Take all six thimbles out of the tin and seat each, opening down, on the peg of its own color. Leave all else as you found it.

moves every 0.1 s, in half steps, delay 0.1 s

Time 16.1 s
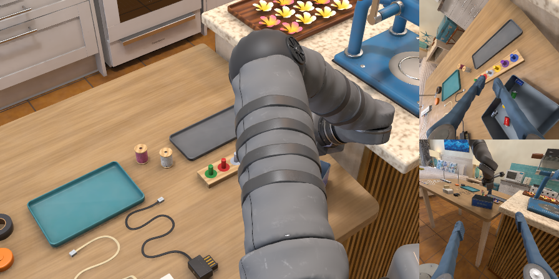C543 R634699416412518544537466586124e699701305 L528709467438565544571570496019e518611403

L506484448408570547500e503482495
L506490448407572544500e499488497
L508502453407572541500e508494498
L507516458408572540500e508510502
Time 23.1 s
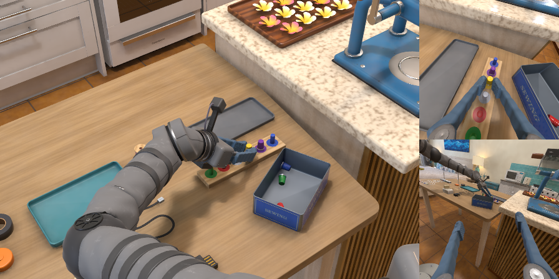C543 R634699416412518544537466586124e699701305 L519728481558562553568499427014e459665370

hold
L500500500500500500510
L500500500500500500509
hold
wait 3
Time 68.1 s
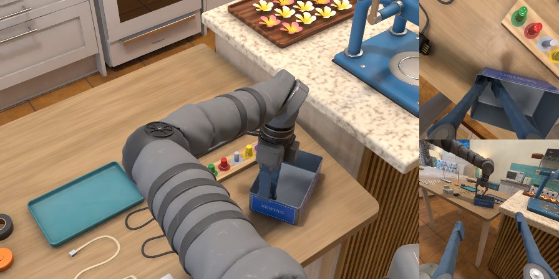C543 R634699416412518544537466586124e699701305 L527730445492599486540516590012e480643394

L533508485
L531508484
L523500489
L516492493500496500500
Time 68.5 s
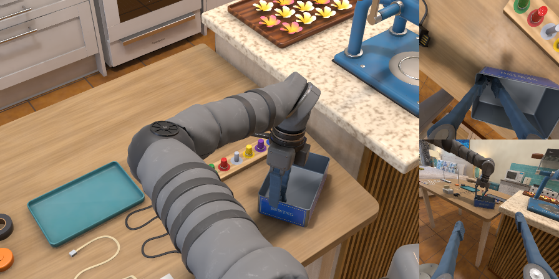C543 R634699416412518544537466586124e699701305 L532730443492599485540517590012e482644394

L509490501499482506500
L506488506499464513500
L503488511499440525500
L500488512500420535511
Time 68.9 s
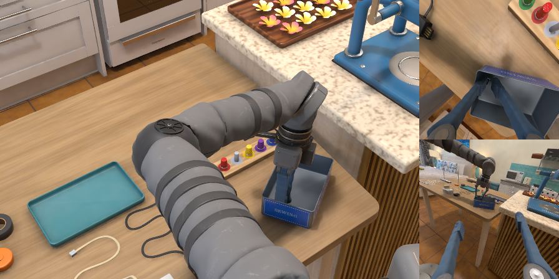C543 R634699416412518544537466586124e699701305 L534729442490598484532518593012e484643396

L495490509501408540500
L492492502503404544500
L486496496506406548500
L484502492510408548500
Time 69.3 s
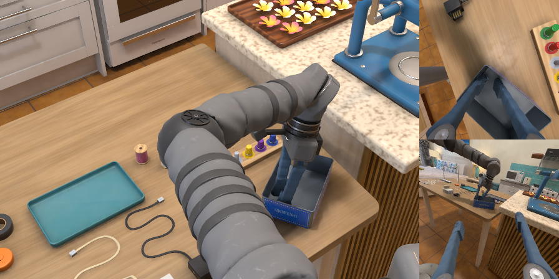C543 R634699416412518544537466586124e699701305 L534727444480595477481520596023e493643399

L484508492511422544500
L486514492510440534500
L491512495505464522500
hold
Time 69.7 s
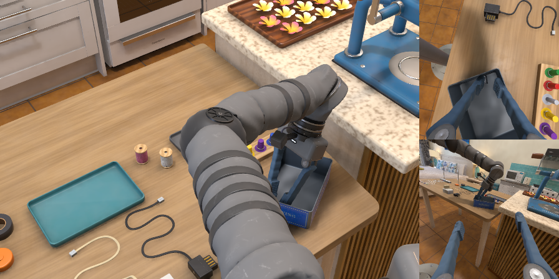C543 R634699416412518544537466586124e699701305 L531728443469590469437505577023e501644402

hold
hold
hold
L509502501511500490500
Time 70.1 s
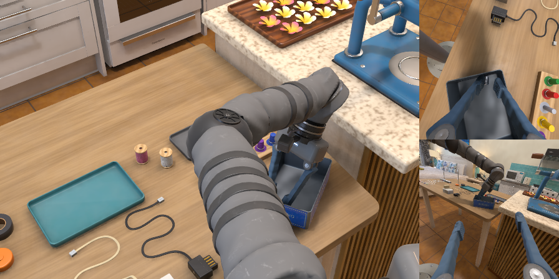C543 R634699416412518544537466586124e699701305 L531729442467589468431500572023e503645402

L518504502521500480500
L520512503537500466500
L517520503546500460500
L510522504542500462500
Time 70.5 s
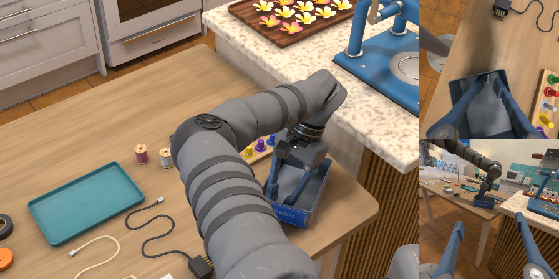C543 R634699416412518544537466586124e699701305 L533730442475594477431499572023e494646399

L505518503530500469487
L503510502518500483500
hold
hold
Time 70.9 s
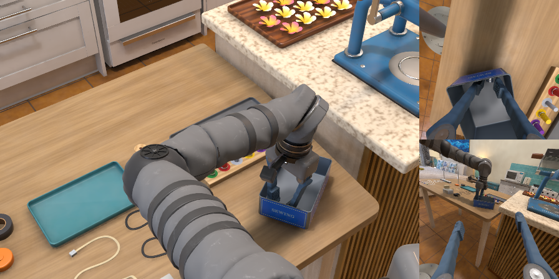C543 R634699416412518544537466586124e699701305 L534733443492600496431497572019e479653391

hold
hold
L503496499498514499493
L507492500498532499500
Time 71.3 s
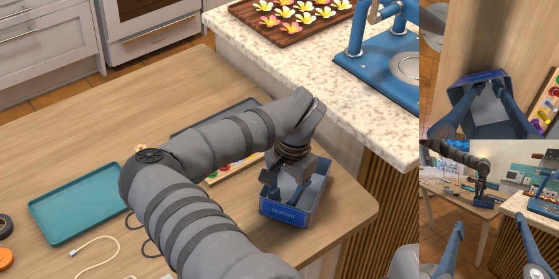C543 R634699416412518544537466586124e699701305 L534733443493600497431497572017e478653390

L516492500499552497500
L522494502499566497500
L528498503498576499500
L531498503498580499500
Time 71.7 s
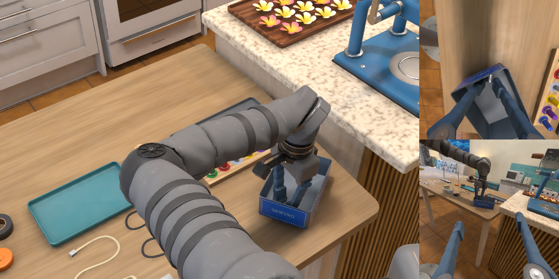C543 R634699416412518544537466586124e699701305 L537732443494600499454498589017e478651391

L531498503500580500500
L529500502500578500500
L528500501500578500500
L527500502500578500500
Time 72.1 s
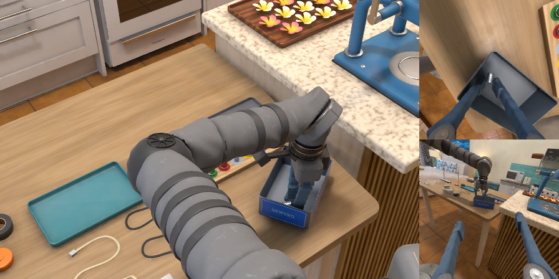C543 R634699416412518544537466586124e699701305 L542732443493600501498499600017e481649393

L518504502500570500500
L512508500499558502510
L506508499499536502506
L503504499
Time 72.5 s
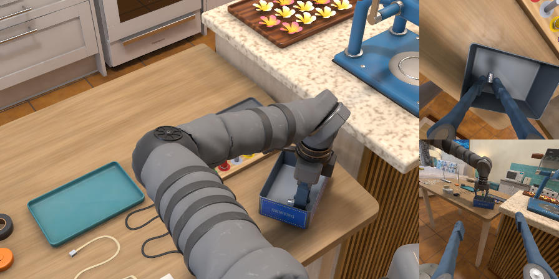C543 R634699416412518544537466586124e699701305 L545733444494600503536499593017e483646395

L500502500500506500500
hold
hold
L500500500
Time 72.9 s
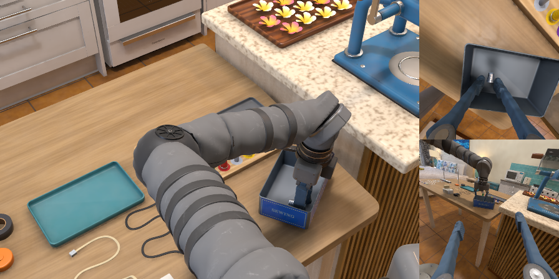C543 R634699416412518544537466586124e699701305 L545733444494600503541500591023e483646395

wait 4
L500494500493498484500
L500490500486498466500
L496490502478496444500
L493492503472496431500
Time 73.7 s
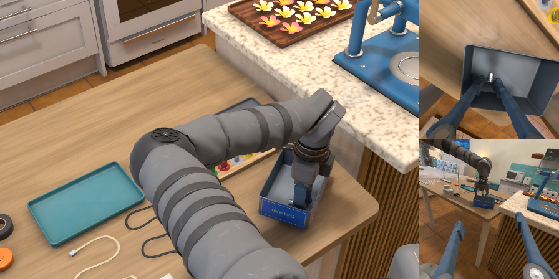C543 R634699416412518544537466586124e699701305 L545732443500600500540500592023e481647393

L491492506468496422500
L490492508468496419500
L490498508471496426500
L494502506477496439487
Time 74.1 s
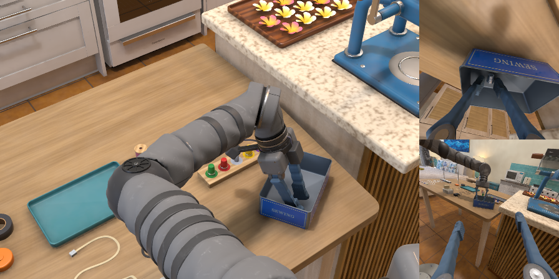C543 R634699416412518544537466586124e699701305 L544731444540590484538500592023e473656386

L498504503485498460500
L499504502494498480500
L500502500
hold
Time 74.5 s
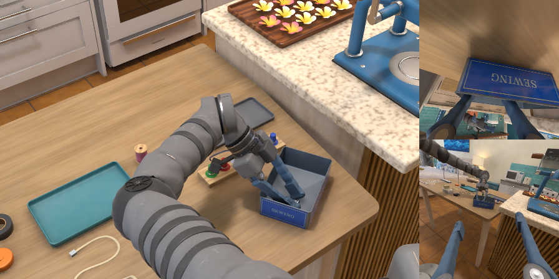C543 R634699416412518544537466586124e699701305 L543731445563574475537500593015e475663385

hold
hold
hold
L500484500517510496500
L499466502539522491500
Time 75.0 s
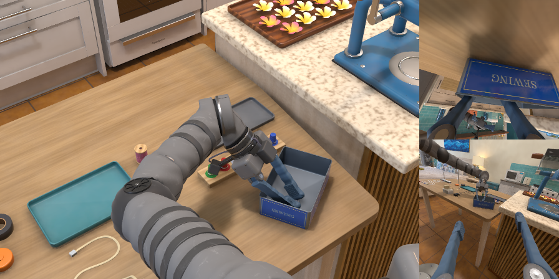C543 R634699416412518544537466586124e699701305 L543731445564573476536499593014e474663384

L498440508565538486500
L493424515585548484500
L483422527597556487500
L470428538604558491500
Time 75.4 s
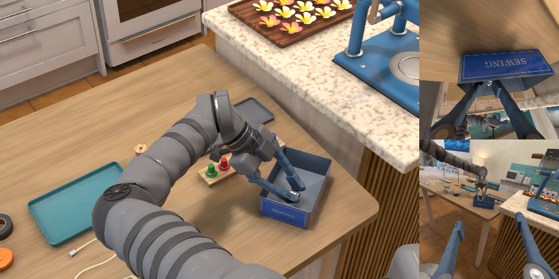C543 R634699416412518544537466586124e699701305 L543724446565575487551470581014e467661379

L453448551604560498500
L440468559606558504500
L431488566606558511500
L427502570606556518500
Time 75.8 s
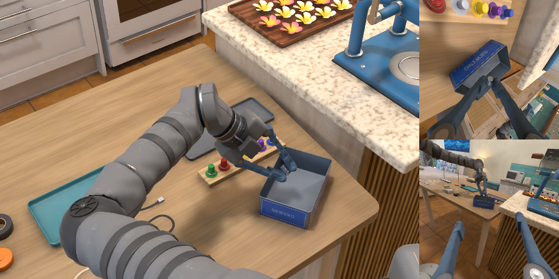C543 R634699416412518544537466586124e699701305 L536714453566575509569435530014e458659372

L426510572606556525500
L423516572605554532500
L423520572604552538500
L424524571600548543500
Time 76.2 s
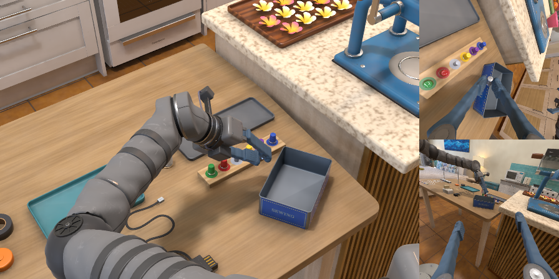C543 R634699416412518544537466586124e699701305 L524715465564570532576445467014e454662366

L437528560587540542500
L453530546569530537500
L474522527544518524500
hold
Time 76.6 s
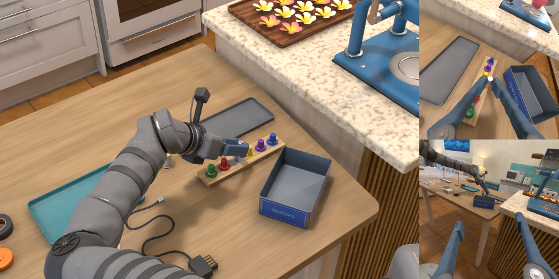C543 R634699416412518544537466586124e699701305 L513719475559563551571489430014e454667362

L497504505
hold
hold
hold
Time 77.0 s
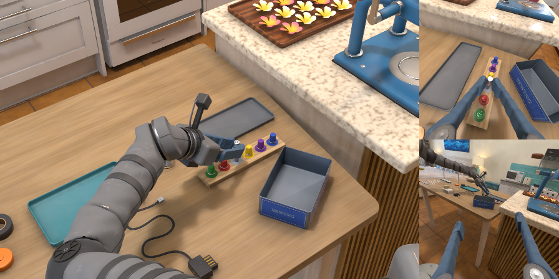C543 R634699416412518544537466586124e699701305 L512721477558561554569500427014e454668361

L501510498498500499500
L501518498
L501526498497500498500
L500526500
L500528500
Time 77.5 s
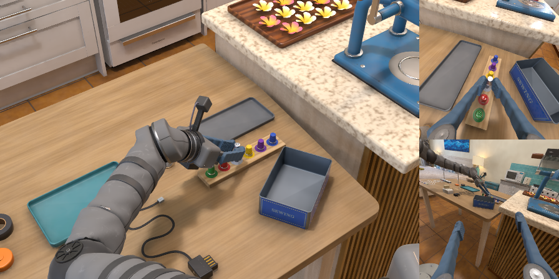C543 R634699416412518544537466586124e699701305 L512723476558561554569499427014e455669361

L500528500
L500522500
hold
hold
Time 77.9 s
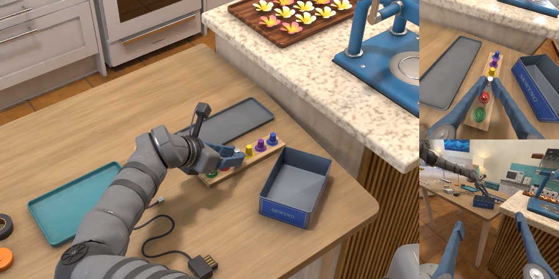C543 R634699416412518544537466586124e699701305 L512728476559561553569498427014e456671362

hold
L500500500500500500510
L500500500500500500509
hold
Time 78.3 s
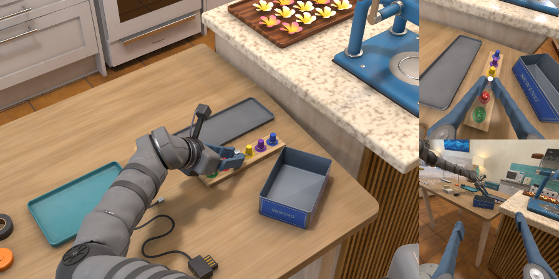C543 R634699416412518544537466586124e699701305 L512728476559561553569498427014e457672362

hold
hold
hold
hold
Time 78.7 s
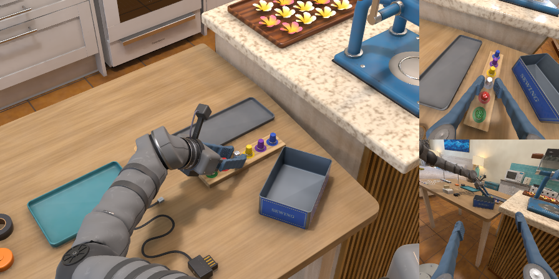C543 R634699416412518544537466586124e699701305 L512728476559561553569498427023e457672362

hold
L499476497495498504500
L497452493487494511500
L488418481474486519500
L477402465463478529500
L462390444455472538500
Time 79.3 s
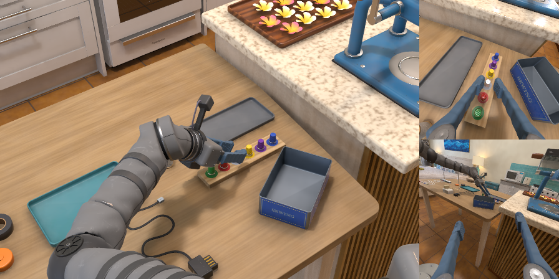C543 R634699416412518544537466586124e699701305 L512722475554567551571497429023e454666363

L451388430452468543500
L450402429457468539500
L456422438466474533500
L470452458476482523500
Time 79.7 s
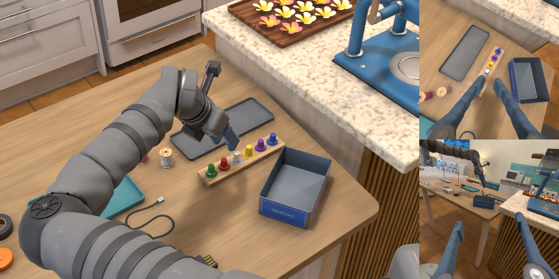C543 R634699416412518544537466586124e699701305 L505704466530587540582498443023e449646365

L485476479485492512500
hold
hold
hold
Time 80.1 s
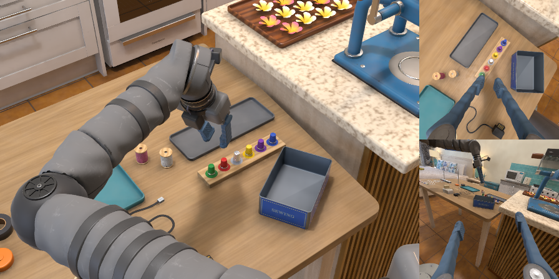C543 R634699416412518544537466586124e699701305 L501698461519593533587500450023e449640366

hold
hold
hold
hold
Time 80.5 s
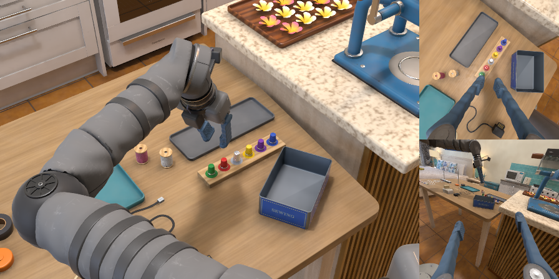C543 R634699416412518544537466586124e699701305 L501698461519593532586500450023e449640367

hold
hold
hold
hold
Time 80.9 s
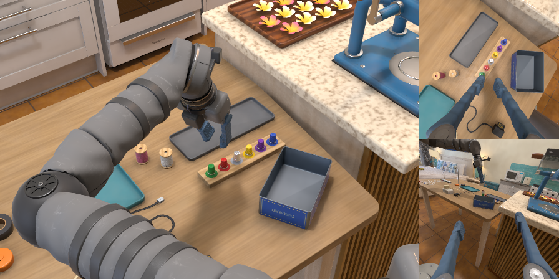C543 R634699416412518544537466586124e699701305 L501698461519593532586500450023e449640367

done
